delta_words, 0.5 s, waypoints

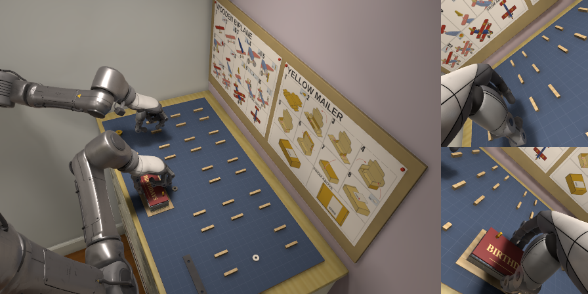R -149 819 646, 0 100 -4, 89 2 45, 56, tips 13 14 134, 26 86 135, 7 86 136, -11 44 69. L -180 779 856, 0 100 0, -90 0 -45, 15, tips 16 -29 122, 18 -72 124, 7 -47 80, -11 -44 71. Base. Camera 868, 5 70 71, 100 -7 0

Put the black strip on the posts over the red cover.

R right 2 up 7 near 4 open 11t499496500i500507500m500506500r500500501 L right 0t500501500i500500500m501500500r500500500 B500500500
